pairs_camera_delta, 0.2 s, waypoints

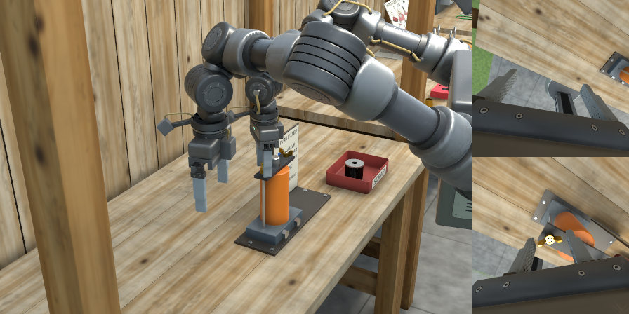R 69 24 1541, 2 90 43, -19 -42 89, 54. L -45 64 1199, 2 90 43, 31 -42 85, 110. Base. Camera 905, -2 -90 -43

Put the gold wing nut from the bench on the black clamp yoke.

R: position x=-2 y=+0 z=+0 rotation rx=-0.1 ry=+0.0 rz=+0.0 grip=-1 | L: position x=+0 y=+0 z=+0 | base forward=+0 left=+0 turn_left=+0.0
